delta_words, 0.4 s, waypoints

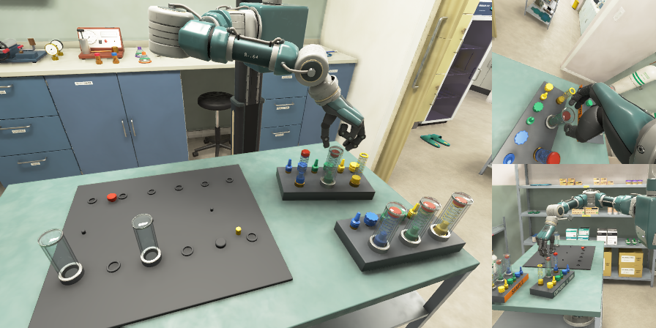R 251 330 588, 1 100 0, 100 -1 -5, 38, tips 14 20 124, 25 72 125, 6 74 125, -10 42 57, -22 41 52. Base. Camera 501, 2 57 82, 100 -4 0

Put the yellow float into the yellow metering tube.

R left 50 up 10 near 30 cw 9 tipright 1 open 3t500500500i500502500m500501500r500499506l501497506 B500500500
